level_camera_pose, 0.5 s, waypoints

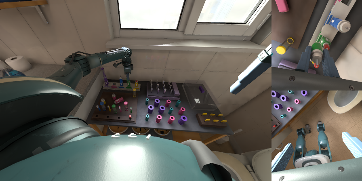R 267 136 105, 0 100 0, 85 0 -53, 110. L -64 469 586, 0 100 0, -13 0 99, 25. Base. Head 32 47. Camera 604, 0 73 68, 100 0 0
R567534276500600500585500447110 L484617396500600500487500599025 B500500500 E500500

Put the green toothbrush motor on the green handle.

L484620404500600501457499590022
